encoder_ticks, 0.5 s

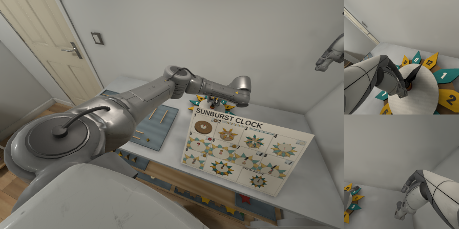R joints 99 53 -75 72 -98 71 -128, 759 -133 1264, 1 14 -99, 99 -10 0, 17, tips 16 28 122, 18 74 124, 7 47 80, -11 44 72. L joints 75 24 -85 65 60 -101 140, 754 169 922, 1 1 -100, -13 -99 -1, 0, tips 19 -43 119, 20 -57 120, 7 -48 74, -11 -44 65. Torso joints 789. Base. Head 35 48. Camera 119 44 1486, 54 38 -75, 57 -82 0
3178,2649,1200,2862,932,2852,587,17,16,28,122,18,74,124,7,47,80,-11,44,72,2903,2324,1081,2783,2735,904,3642,0,19,-43,119,20,-57,120,7,-48,74,-11,-44,65,789,0,0,2048,2447,2596

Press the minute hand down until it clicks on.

3179,2649,1201,2862,932,2853,587,17,16,28,122,17,73,123,6,47,80,-11,43,72,2904,2326,1085,2788,2737,898,3640,0,19,-48,119,21,-53,119,7,-48,68,-11,-46,60,788,0,0,2048,2448,2596
